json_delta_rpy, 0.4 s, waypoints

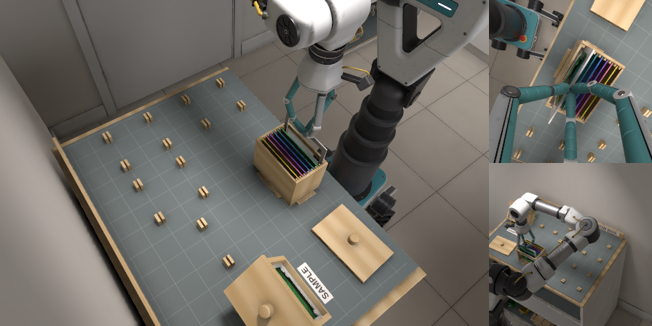R 376 -30 1018, 2 2 -100, 99 -16 1, 0, tips 0 -7 198, 4 3 199, -4 3 198. Base. Camera 839 218 1656, -40 -36 -84, -71 70 4

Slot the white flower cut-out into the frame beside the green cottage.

{"arm": {"position": {"x": -0.7, "y": 0.7, "z": -36.8}, "rotation": {"roll": 0.1, "pitch": -0.1, "yaw": 0.0}, "grip": 0.13, "thumb": {"thumb_x": 0.0, "thumb_y": 17.0, "thumb_z": -6.8}, "index": {"index_x": -24.0, "index_y": -14.0, "index_z": -12.7}, "middle": {"middle_x": 22.3, "middle_y": -12.9, "middle_z": -11.6}}, "base": {"forward": -0.1, "left": -0.2, "turn_left": 0.0}}
